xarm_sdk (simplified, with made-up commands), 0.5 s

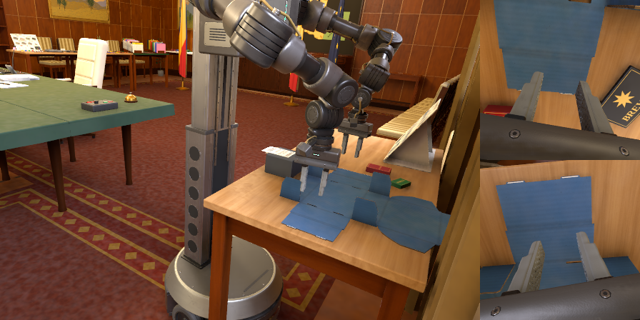R 464 -232 100, 0 0 -100, -97 -24 0, 40. L 421 184 99, 0 0 -100, -100 4 0, 40. Base. Camera 781 -1012 469, -55 76 -35, 79 61 7
right.set_servo_cartesian([463.5, -232.0, 100.1, -180.0, 0.1, -76.3])
right.set_gripper_position(308)
left.set_servo_cartesian([421.4, 184.1, 98.9, -180.0, 0.0, -92.1])
left.set_gripper_position(312)
base.move(0.0, 0.0, 0.0)

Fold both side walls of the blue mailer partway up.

right.set_servo_cartesian([495.4, -308.5, 40.3, -179.9, 0.1, -72.4])
left.set_servo_cartesian([438.6, 264.0, 40.1, -179.6, -0.1, -96.2])
base.move(-0.1, 0.0, 0.0)
